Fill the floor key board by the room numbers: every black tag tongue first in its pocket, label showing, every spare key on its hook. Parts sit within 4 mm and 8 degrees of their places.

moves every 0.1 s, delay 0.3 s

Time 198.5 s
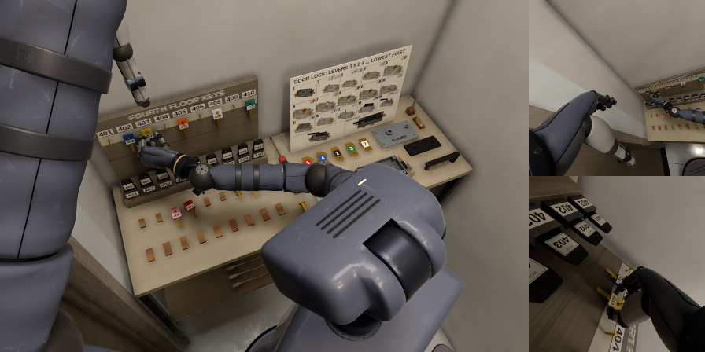C557 R422706418464499593407499464013t515527624i515566625m507544566r490540558l479540553e542703381 L458572334500600500572500431096t515512623i521394624m504394625r487393622l472396602e456574258

hold
hold
hold
hold
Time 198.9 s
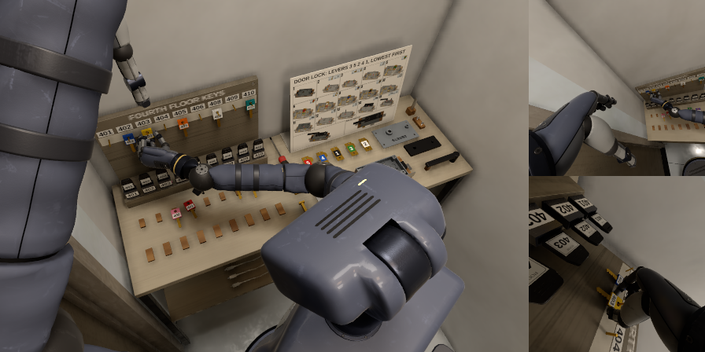C557 R422706419464499593407499464013t515527624i515566625m507545564r490541557l478541552e541703380 L458572334500600500572500431096t515512623i521394624m504394625r487393622l472396602e456574258

R500499499
R500498498500499500500
R500498500
R500500502
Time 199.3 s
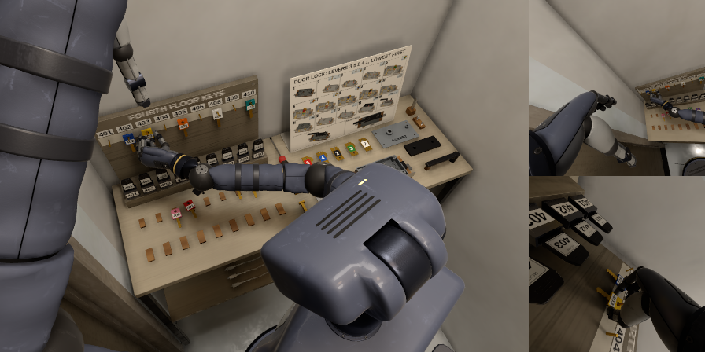C557 R422706419464499593407499464013t515527624i515566625m507545564r490541557l478541552e541703380 L458572334500600500572500431096t515512623i521394624m504394625r487393622l472396602e456574258

hold
R500501500
R500501500
hold
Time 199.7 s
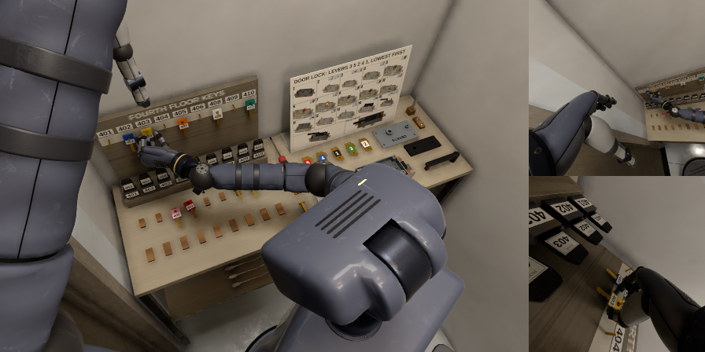C557 R422706419463499593407499463013t515527624i515566625m507545564r490541557l478541552e541703381 L458572334500600500572500431096t515512623i521394624m504394625r487393622l472396602e456574258

hold
Rt500506499i500494499r500501500
Rt500502500i500498500
Rt500499500i500501500r500499500
Rt500498500i500502500r500499500
